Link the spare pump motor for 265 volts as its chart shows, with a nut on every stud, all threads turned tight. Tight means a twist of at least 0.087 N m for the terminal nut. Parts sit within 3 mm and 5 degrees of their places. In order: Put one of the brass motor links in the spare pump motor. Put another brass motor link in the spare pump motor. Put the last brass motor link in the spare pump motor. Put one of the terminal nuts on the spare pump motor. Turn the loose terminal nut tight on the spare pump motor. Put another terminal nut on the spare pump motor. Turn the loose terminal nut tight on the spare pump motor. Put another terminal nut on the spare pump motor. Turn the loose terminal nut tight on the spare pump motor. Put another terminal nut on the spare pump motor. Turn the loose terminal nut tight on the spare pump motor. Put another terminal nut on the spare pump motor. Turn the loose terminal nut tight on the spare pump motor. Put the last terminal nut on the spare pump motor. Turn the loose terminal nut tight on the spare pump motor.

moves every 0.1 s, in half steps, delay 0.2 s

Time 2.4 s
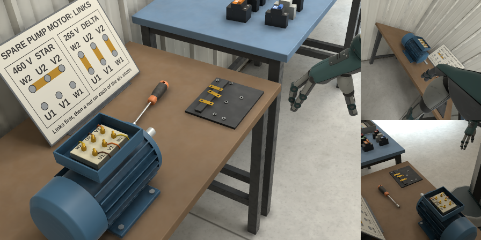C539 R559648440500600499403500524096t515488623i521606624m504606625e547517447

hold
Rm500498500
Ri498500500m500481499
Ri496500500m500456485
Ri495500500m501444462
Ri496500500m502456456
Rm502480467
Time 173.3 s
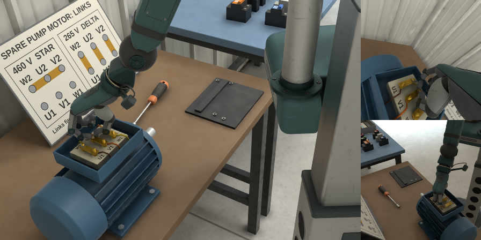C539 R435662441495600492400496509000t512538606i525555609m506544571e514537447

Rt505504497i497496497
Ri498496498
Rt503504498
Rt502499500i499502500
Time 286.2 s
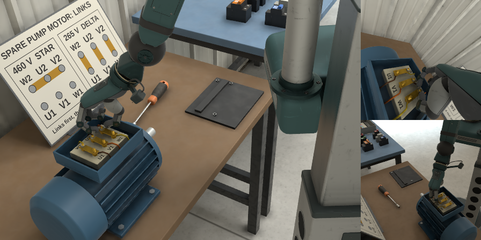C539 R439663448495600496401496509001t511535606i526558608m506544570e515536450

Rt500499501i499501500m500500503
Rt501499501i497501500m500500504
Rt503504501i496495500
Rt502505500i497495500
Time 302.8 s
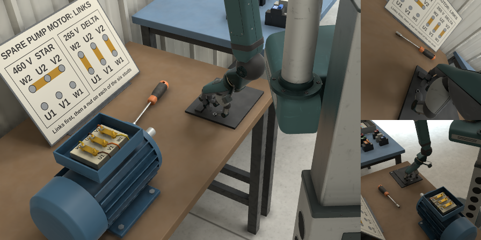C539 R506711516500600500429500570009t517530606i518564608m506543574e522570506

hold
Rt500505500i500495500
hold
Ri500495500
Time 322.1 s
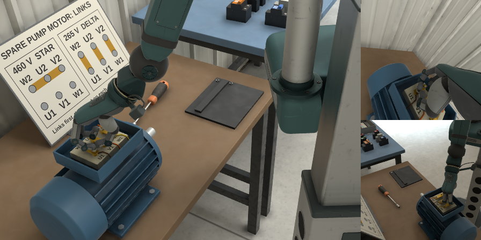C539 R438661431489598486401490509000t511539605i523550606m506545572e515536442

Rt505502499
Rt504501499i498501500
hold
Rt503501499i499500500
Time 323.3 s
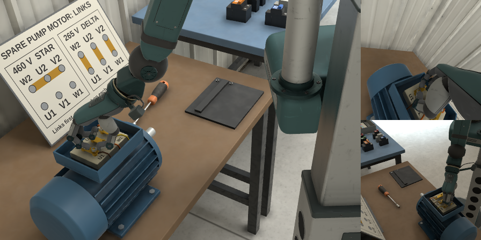C539 R437661430489598486401490509004t515533605i522560608m506545572e515536442

Rt502506500i497493499
Rt505507499i496493498
Rt505505499
Rt504503499i498498499
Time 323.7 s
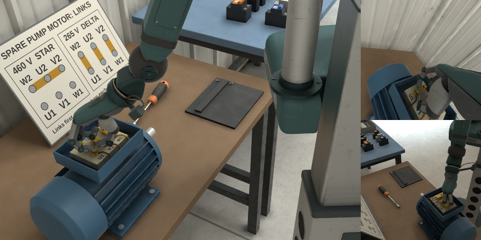C539 R437661430489598486401490509000t509536605i526555607m506545572e515536442

hold
Rt504501499i498501500
Rt504501498i498501500
Rt505501498i498501500
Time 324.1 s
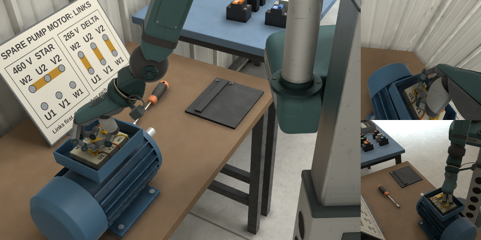C539 R438661430489598486401490509000t513539606i523550606m506545572e515536442

Ri498501500
Rt504501499
R500500500
Rt501500500i499501500
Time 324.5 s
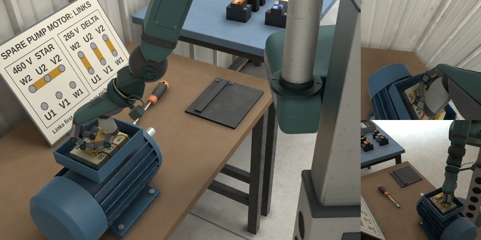C539 R437661430489598486401490509000t517539604i521551606m506545572e515536442

Rt500497500i498505501
Rt500495501i498508502
Rt500494501i499508502
hold
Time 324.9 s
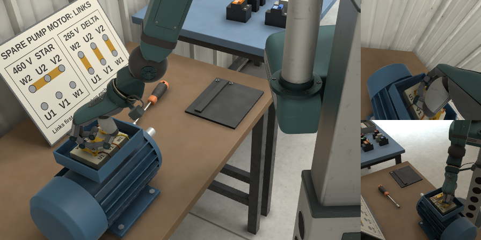C539 R437661430489598486401490509000t519538604i519553606m506545572e515536442

hold
Rt499499500
Rt499500500
hold
Rt500499501i500501500m500499501
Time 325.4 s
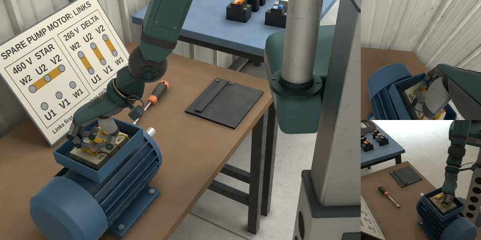C539 R437661430489598486401490509005t518533605i518561608m506545572e515536442

Rt500499501
hold
R500504500497502501500m500500501
R502506501496504503500
R502504501496504503500
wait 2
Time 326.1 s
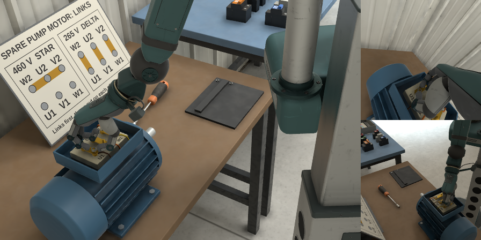C539 R437662430488598485401489511006t518532606i518562608m506544574e514537442

Rt499505500i500494499
hold
Rt500504500
Rt500502500i500498500
Rt500499499i500498499
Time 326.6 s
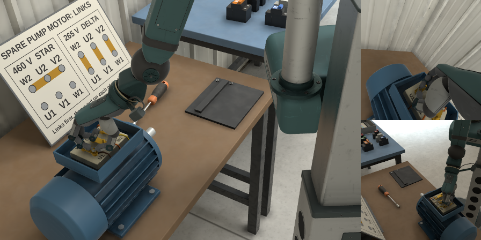C539 R437662430487598484401489512001t517535606i518558608m506544574e514537442

Rt501501498i501497498m500500498
Rm500500497
Rt501502499i501496498m500500497
Rm500500497
Rt500503499i500495498m500500497
Rt500504499m500500497
Rt500505498i501494497m500500497
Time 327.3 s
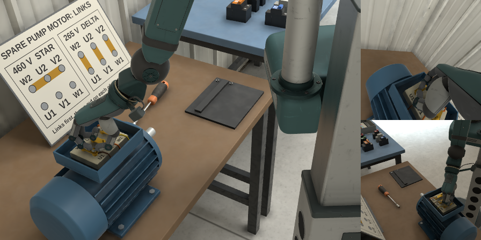C539 R437662430487598484401489512000t518535605i519557607m507544570e514537442

Ri501493497m500500497
Rm500500497
Rm500500497
Rm500500497
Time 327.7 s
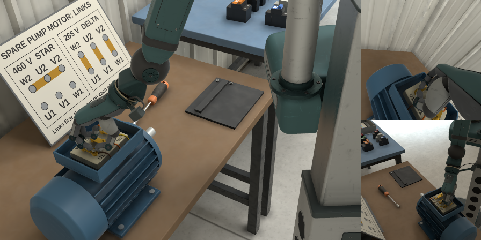C539 R437662430487598484401489512000t518535606i518557608m507544567e514537442

Rm500501498
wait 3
Rt501506497i501495497m500500501
Rt500500499i500502499m500500502
Rt500497500i500505500m500500503
Rt497497500i503504500
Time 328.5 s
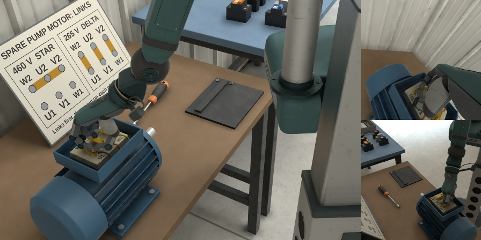C539 R437662430487598484401489512000t518535606i518557608m507545563e514537442

Rt493498501i506501501m500500502
Rt491501500i509497500m500500502
Rt491503500
Rt496504500i503495500m500500502
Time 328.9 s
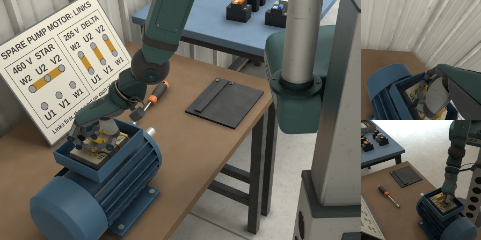C539 R437662430487598484401489512005t515533606i521561608m507545566e514537442

Rt502507499i498493498
Rt507509498i495491497
Rt508507498m500500501
Rt507505498i496494497
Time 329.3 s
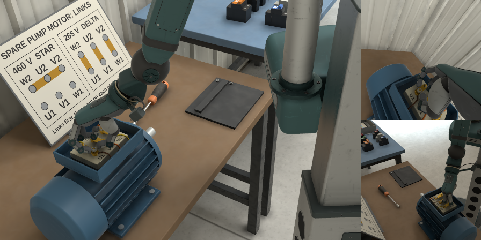C539 R437662430487598484401489512000t508537606i527555608m507545568e514537442

Ri496494496
Rt507505497
Rt508505496i496494495
Ri496494496m500500501
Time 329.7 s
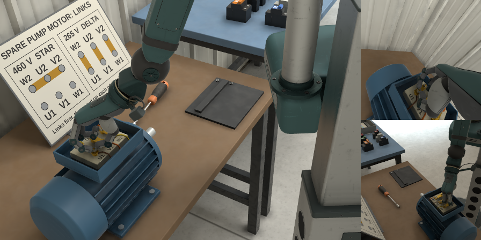C539 R437662430487598484401489512000t510538606i525554608m507545569e514537442

Rt508507496i496494496
Rt507508495
Rt506508495
Rt502499499i498501500
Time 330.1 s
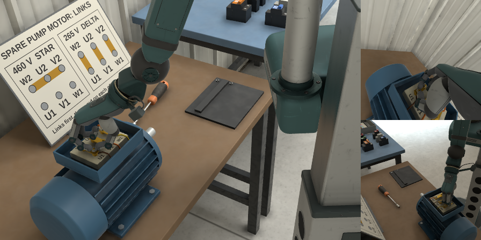C539 R437662431487598484401489512000t515536607i521556608m507545570e514537442

Rt502498499i498503499
Rt502497499i499505499
Rt499497500
Rt495499500i505502500
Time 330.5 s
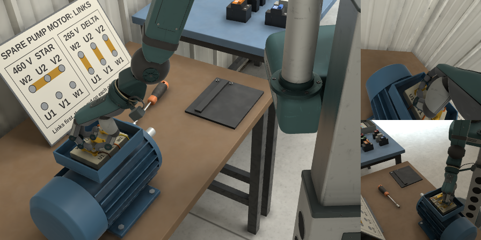C539 R437662430487598484401489512000t518536606i519557608m507545570e514537442

Rt490501501i508498501
Rt489502500i509496500
Rt493503500i505495500
Rt500505499i500494498
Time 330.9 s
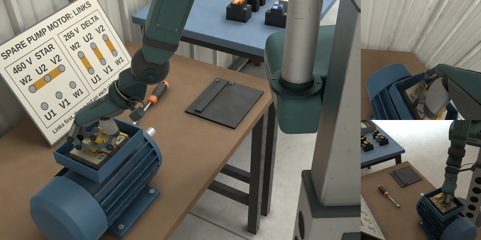C539 R437662430487598484401489512004t514534605i523561608m507545570e514537442

Rt505508498i496492497
Rt507509498i495491497
Rt506505499i496494498
Rt507505498i496494497
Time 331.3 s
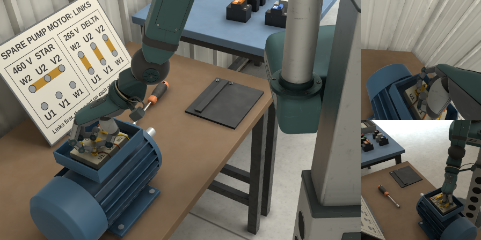C539 R437662430487598484401489512000t509538605i526554607m507545570e514537442

Ri495494496
Rt507506496i496494495
Rt507506496i496494495
Rt506507495
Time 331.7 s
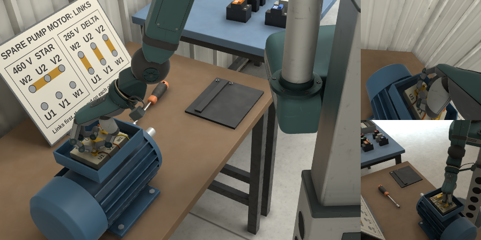C539 R437662430487598484401489512000t511537607i525555609m507545570e514537442

Rt506507496i497493496
hold
Rt505508496i500493496
Rt502499499i500502500
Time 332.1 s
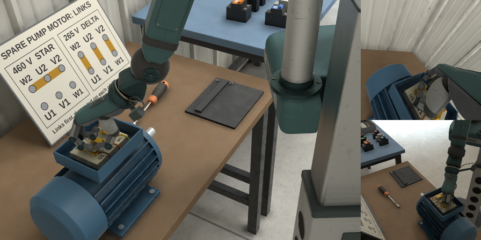C539 R437662430487598484401489512000t516536606i520556608m507545570e514537442

Rt502498499i499505500
Rt501497499i499505500
Rt497498500i503504500
Rt492500500i507500500
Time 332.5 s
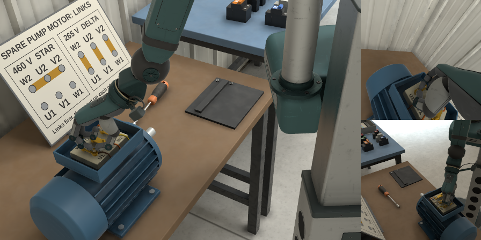C539 R437662430487598484401489512001t519535606i519557608m507545570e514537442

Rt489501501i510497500
Rt491503500i507495500
Rt497504500i502494499
R500500500t503507498i497492497
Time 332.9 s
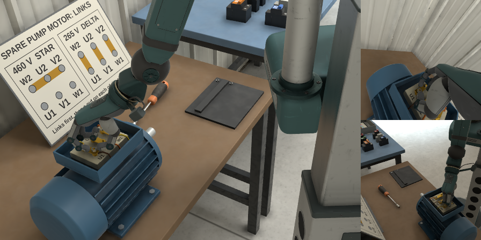C539 R437662430487598484401489512003t512534606i525560608m507545570e514537442

Rt506509497i494491496
Rt507506498
hold
Ri497494497
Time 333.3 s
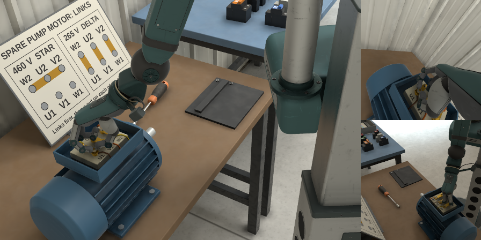C539 R437662430487598484401489512000t509539605i526554607m507545570e514537442

Rt507506497i497494496
Rt506506496i496494496
Rt507506496
Ri497494496
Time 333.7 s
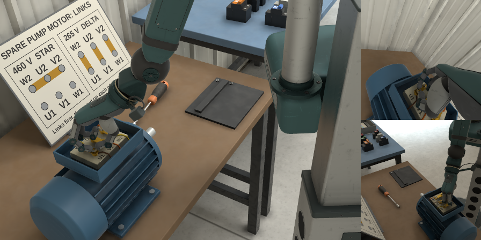C539 R437662430487598484401489512000t512537607i524555608m507545570e514537442

Rt506508495
Rt505508496
Rt503499500i499501500
Rt502498499i498504500
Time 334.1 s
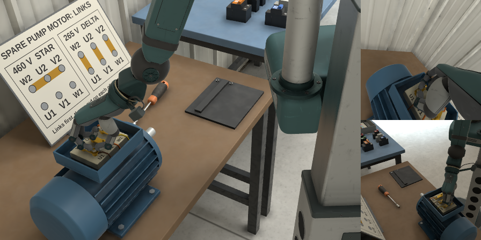C539 R437662430487598484401489512000t516536606i520556608m507545570e514537442

Rt502497499i499505500
Rt498498499i501504500
Rt494499500i506501500
Rt490501501i509498500
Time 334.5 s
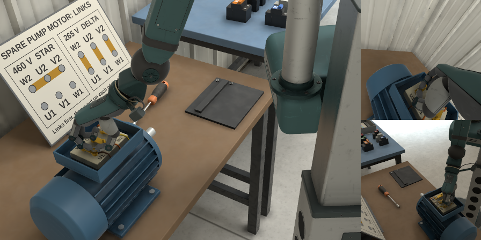C539 R437662430487598484401489512003t519534606i518559608m507545570e514537442

Rt490502501i508496500
Rt494504500i504495499
Rt501506499i499493498
Rt505509498i495491497
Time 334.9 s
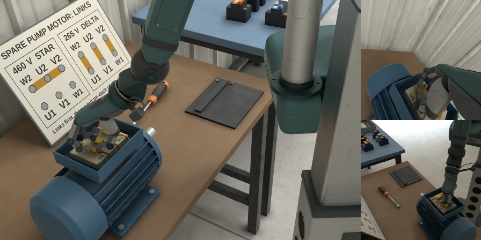C539 R437662430487598484401489512003t510534606i527559608m507545570e514537442

Rt507509497i495491496
Rt506505498i496494497
Rt507505497
Ri495495496
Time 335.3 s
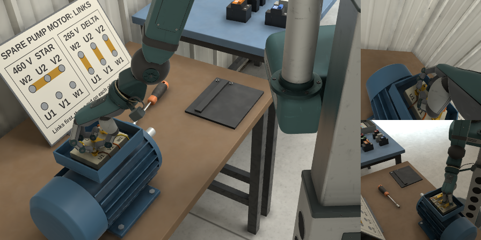C539 R437662430487598484401489512000t509539606i526553608m507545570e514537442

Rt507506496
Rt508506496
Ri497494496
Rt506507495
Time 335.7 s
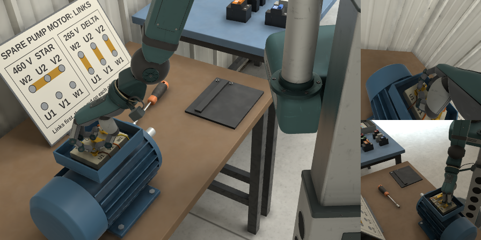C539 R437662430487598484401489512000t512537607i523555608m507545570e514537442

Rt505508496
hold
Rt502499500i499503500
Rt502497499i499505500
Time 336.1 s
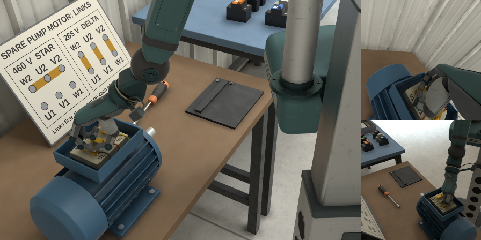C539 R437662430487598484401489512000t517536606i519556608m507545570e514537442

Rt501497499
Rt496498500i503503500
Rt491500500i507499500
Rt489502501i509497500
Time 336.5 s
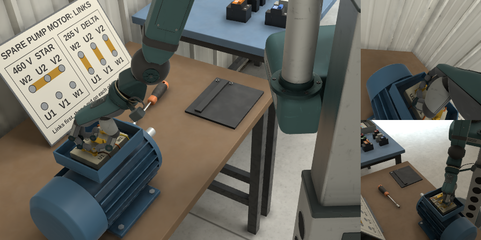C539 R437662430487598484401489512004t519534605i518560608m507545570e514537442

R500500500t492503500i506496500
Rt498505500i501494499
Rt504508498i497492497
Rt507509497i495491496
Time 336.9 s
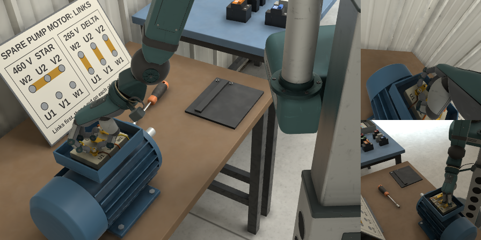C539 R437662430487598484401489512002t508535606i527558608m507545570e514537442

Rt507506498i496494497
hold
Rt507505497
Rt507506496i497494496
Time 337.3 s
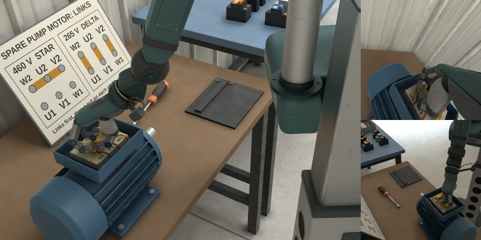C539 R437662430487598484401489512000t510539606i525554608m507545570e514537442

Rt507506496i496494496
Rt507507496
Ri497494496
Rt506508495
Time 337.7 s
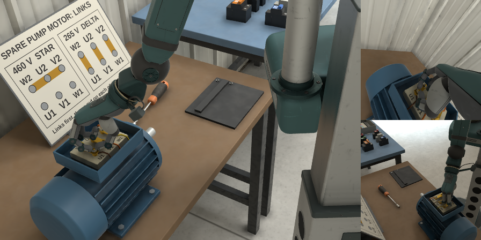C539 R437662430487598484401489512000t513537607i523555608m507545570e514537442

hold
Rt503499499i499501500
Rt502498499i499504500
Rt501497499i499505500
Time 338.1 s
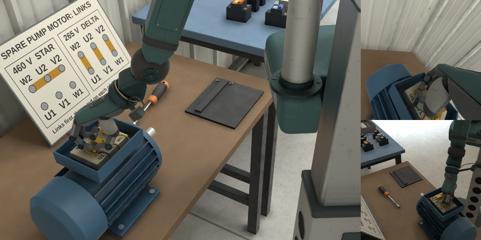C539 R437662430487598484401489512000t517536607i519556608m507545570e514537442

Rt498498499i502504500
Rt493499500i506501500
Rt490501500i510497500
Rt490502500
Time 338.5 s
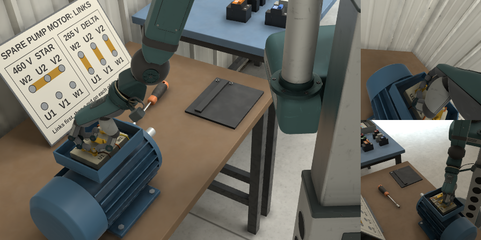C539 R437662430487598484401489512004t518533605i518560608m507545570e514537442

Rt495504500i503495499
Rt502507499i498493498
Rt507509498i495491497
Rt507507498i495492497
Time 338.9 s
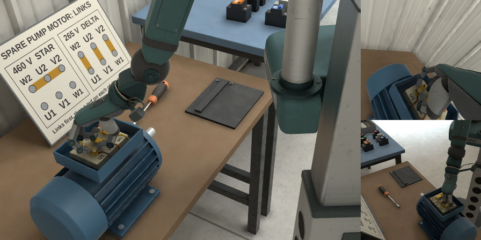C539 R437662430487598484401489512001t507535605i528557608m507545570e514537442

Rt506505498
Rt507505498
Rt507505497i496494496
Rt507506496
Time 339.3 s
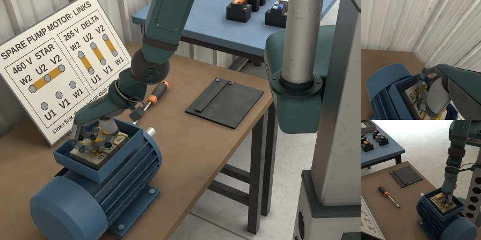C539 R437662430487598484401489512000t510538606i525554608m507545570e514537442

Rt507506496i496494496
Rt506507495i497494496
Rt506508495
Rt505508496
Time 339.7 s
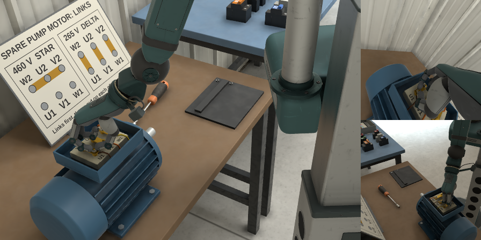C539 R437662430487598484401489512000t514536607i522555608m507545570e514537442

Rt503500500i499501500
Rt503499499i499503499
Rt502497499i499506500
Rt499497499i500505500
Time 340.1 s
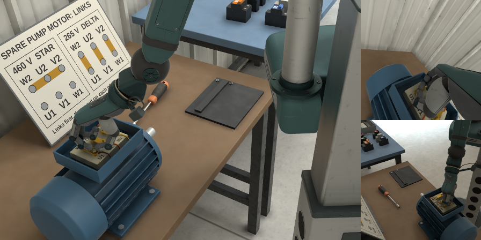C539 R437662430487598484401489512000t517536606i519556608m507545570e514537442

Rt494498500i504502500
Rt490501500i508498500
Rt489503501i509496500
Rt493504500i505495500
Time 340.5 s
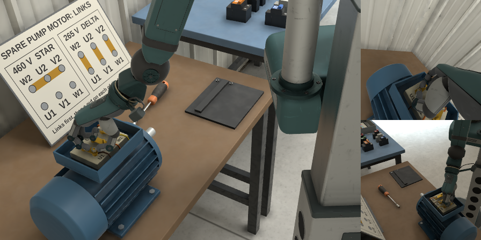C539 R437662430487598484401489512005t517533605i519561608m507545570e514537442

Rt500506500i500494499
Rt505508498i496492497
Rt507509497i495491496
Rt506505498i496494497
